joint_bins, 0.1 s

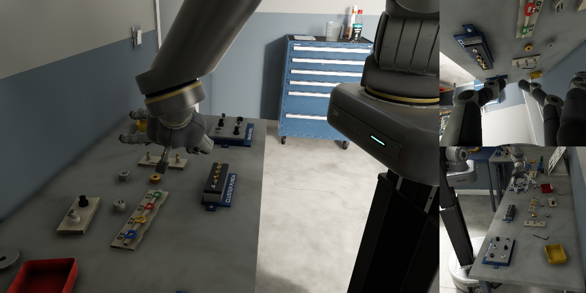R joints -47 50 -50 126 -28 35 42, 454 -179 163, -9 -72 -69, 90 -35 25, 26, tips 0 -27 175, 30 121 160, 0 22 177, -30 121 160. Torso joints 884. Camera 508 483 483, -19 -88 -44, -98 21 2

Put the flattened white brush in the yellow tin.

144 119 129 132 132 117 123 56 128 128 128 128 128 128 128 128 128 128 128 128 128
